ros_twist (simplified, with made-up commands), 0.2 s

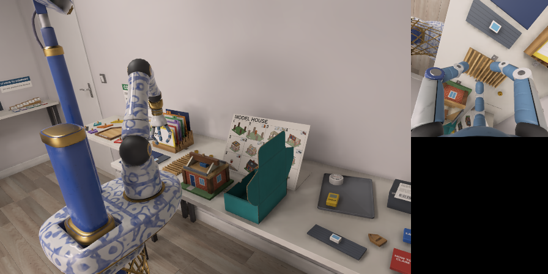R 434 337 965, -3 -1 -100, 100 0 -3, 46, tips 0 -31 147, 26 16 146, -26 16 146. Base. Camera -441 -833 1548, 67 64 -38, 66 -75 -10

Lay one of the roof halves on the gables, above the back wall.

twist: {linear: {x: 0.009, y: 0.142, z: -0.171}, angular: {x: 0.00, y: -0.04, z: 0.00}}
gripper: {position: 0.046}
thumb: {thumb_x: 0.000, thumb_y: 0.000, thumb_z: 0.000}
index: {index_x: 0.000, index_y: 0.000, index_z: 0.000}
middle: {middle_x: 0.000, middle_y: 0.000, middle_z: 0.000}
cmd_vel: {linear: {x: 0.000, y: 0.000}, angular: {z: 0.00}}
